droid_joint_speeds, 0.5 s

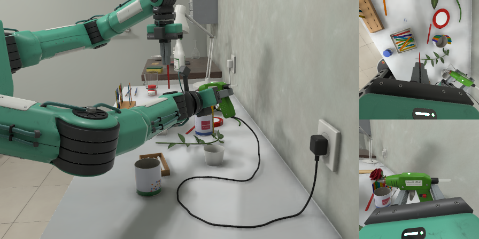R joints 76 4 -92 75 158 26 79, 735 241 181, 68 73 -3, 69 -62 37, 55. L joints 96 61 -76 100 96 -109 -76, 565 388 268, 1 1 -100, 90 -43 0, 1. Torso joints 517. Base. Camera 636 -801 438, -3 95 -30, 100 2 -4

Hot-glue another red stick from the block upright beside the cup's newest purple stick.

[0.00, 0.00, 0.00, 0.00, -0.01, 0.00, 0.00, 0.50, 0.11, -0.45, -0.20, -0.36, 0.01, 0.12, -0.13, 1.00, 0.003, 0.000, 0.000, 0.000]
